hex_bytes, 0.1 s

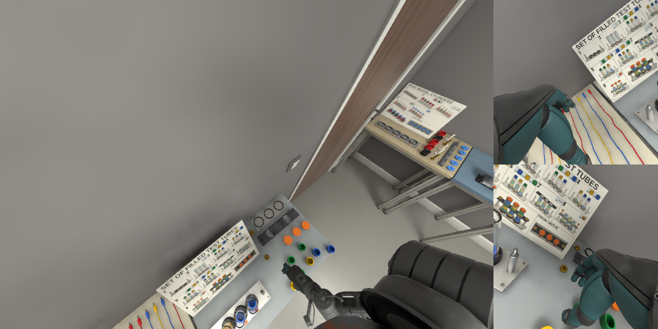R 204 932 -9, 0 100 0, -58 0 81, 49, tips 15 14 124, 24 79 126, 6 79 125, -10 40 66. L -247 814 -354, 1 100 0, 59 0 -81, 96, tips 15 12 123, 21 -106 124, 4 -106 125, -13 -107 122. Base. Camera 1057, 0 83 56, 100 0 0

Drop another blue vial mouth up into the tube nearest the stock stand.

6E67F385F80080883C7B7800800800800800800800800800800800800800800800800800800000800800800800800800800800800800800800800800800
